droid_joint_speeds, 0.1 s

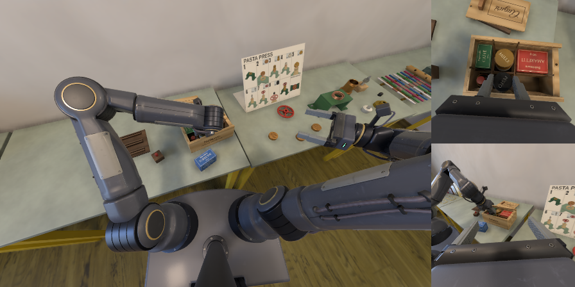R joints 48 -2 -15 115 54 98 49, 311 -332 274, 57 80 -21, 80 -59 -6, 110. L joints -1 51 57 112 93 -83 116, 439 15 107, 47 18 -86, 35 -94 0, 42. Torso joints 492. Base. Camera 39 -7 650, 50 -5 -86, -9 -100 0

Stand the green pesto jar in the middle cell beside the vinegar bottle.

[0.00, -0.01, 0.00, 0.00, 0.00, 0.01, 0.02, 0.00, -0.01, 0.15, -0.14, 0.06, -0.18, 0.08, 0.15, 0.67, -0.005, 0.000, 0.000, 0.00]
